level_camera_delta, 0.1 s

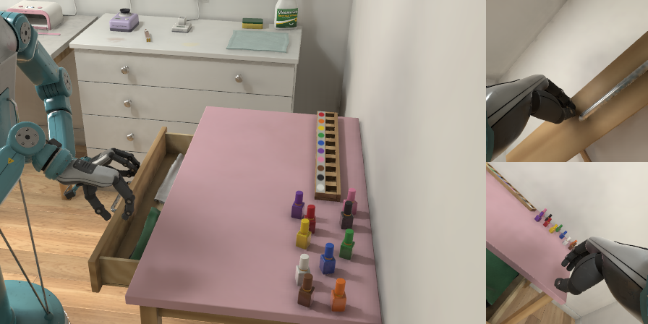R -239 682 949, 30 95 -4, 95 -31 -11, 28, tips 15 25 124, 21 68 125, 4 68 125. L -281 852 1383, 93 34 -12, -34 94 4, 0, tips 15 -43 124, 21 -52 125, 4 -49 125. Base. Camera 1560, 1 51 86, 100 -3 0

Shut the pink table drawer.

R500500500500500500499t500499500i500501500m500500500 L529501497500500500500t500496499i500501500m500500500 B500500500
